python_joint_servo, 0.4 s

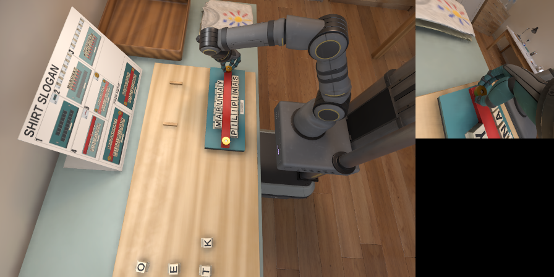R joints 20 26 12 88 -29 96 143, 414 -156 60, 0 -1 -100, -83 -56 0, 21, tips 10 21 104, 21 53 105, 7 57 106. Torso joints 357. Base. Camera 498 425 739, -4 -38 -93, -100 -7 7
arm.servo_j([0.349, 0.453, 0.201, 1.532, -0.512, 1.670, 2.488])
arm.gripper.move(0.021)
arm.move_thumb(0.010, 0.021, 0.104)
arm.move_index(0.021, 0.053, 0.105)
arm.move_middle(0.007, 0.057, 0.106)
torso.move(0.357)
base.move(0.000, 0.000, 0.000)

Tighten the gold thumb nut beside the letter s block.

arm.servo_j([0.348, 0.434, 0.200, 1.505, -0.507, 1.711, 2.465])
arm.gripper.move(0.037)
arm.move_thumb(0.011, 0.012, 0.104)
arm.move_index(0.021, 0.065, 0.105)
arm.move_middle(0.006, 0.067, 0.106)
